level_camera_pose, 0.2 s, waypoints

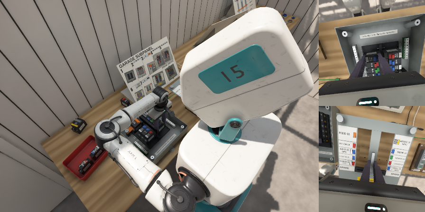R 245 758 726, 0 100 0, 69 0 72, 12. L -8 871 527, -1 100 -1, -68 -1 -73, 47. Base. Camera 946, -1 80 60, 100 1 0
R561689431500600500569500572012 L498718382499600499432499427047 B500500500

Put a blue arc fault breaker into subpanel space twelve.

R561689432500600500569500572000 L498719381500600500432499427037
